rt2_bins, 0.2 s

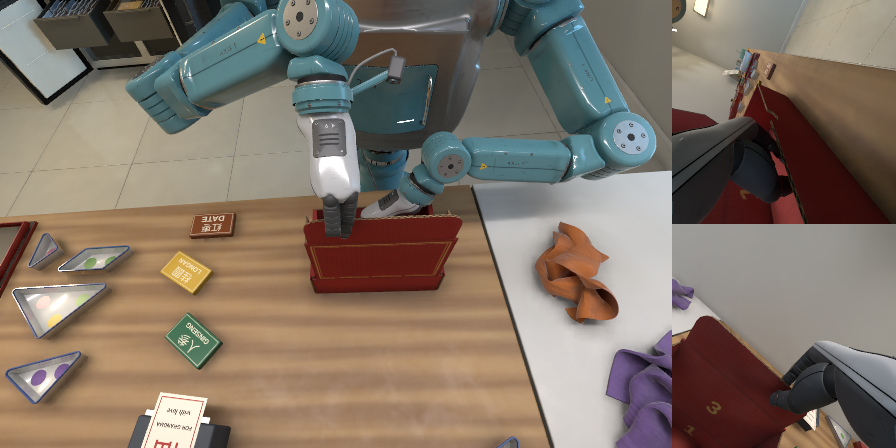R 580 -50 266, 16 1 -99, 98 11 16, 0, tips 15 39 125, 16 54 126, 6 43 74. L 475 4 17, 35 6 -93, -18 98 0, 7, tips 14 -31 123, 15 -64 124, 7 -43 72. Base. Camera 808 -10 633, -52 -11 -84, -10 99 -7

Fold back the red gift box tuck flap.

0 128 128 128 128 128 128 255 130 147 119 132 112 119 129 128 126 128 128 128 128 128 128 224 128 128 128 128 128 128 128 128 128 128 128 128
